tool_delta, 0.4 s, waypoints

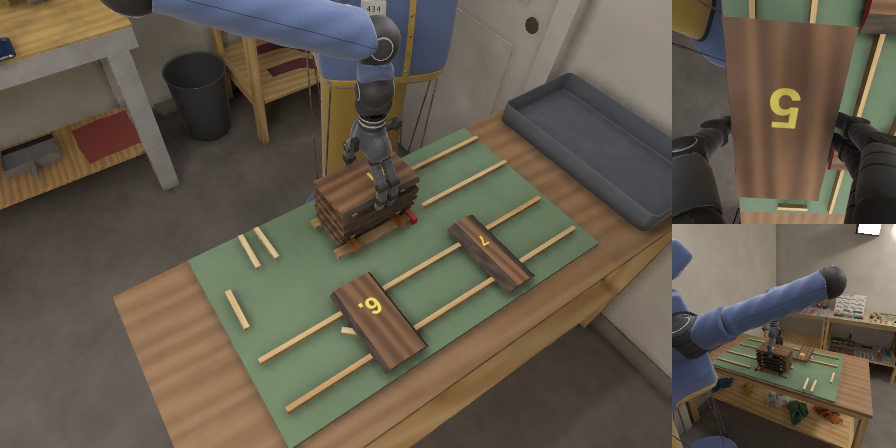R 81 859 774, 0 100 -2, 54 -2 -84, 125, tips 0 -76 177, 15 72 178, -15 72 178. Base. Camera 1032, 1 80 60, 100 -1 0

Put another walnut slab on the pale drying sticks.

R500500505500501500487t500503500i500498501m500498501 B500500500
